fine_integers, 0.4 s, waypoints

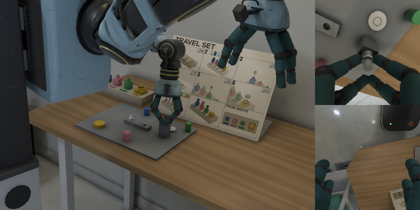R 260 -398 1137, 0 0 -100, 0 100 0, 112, tips 19 -66 131, 19 66 131, -19 66 131, -19 -66 131. L 404 -30 836, -15 -12 -98, 63 -78 0, 14, tips 19 15 130, 19 -15 130, -19 -4 130, -19 7 130. Base. Camera -348 -750 1350, 64 65 -41, 73 -68 6
25964,-39844,113692,6,-31389,-41,11170,1855,-6585,13116,1857,6569,13122,-1857,6569,13122,-1857,-6569,13122,40436,-2981,83610,28922,10160,-2857,1414,1858,1511,13040,1857,-1523,12995,-1857,-395,12952,-1857,704,12950,0,0,0

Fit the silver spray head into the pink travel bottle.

25954,-39834,113701,4,-31390,-32,11170,1855,-6583,13117,1857,6567,13123,-1857,6567,13122,-1857,-6567,13123,40391,-2853,85469,28794,10210,-2877,1,1858,48,12437,1857,370,12197,-1857,1396,11945,-1857,-1101,11948,37,-32,8
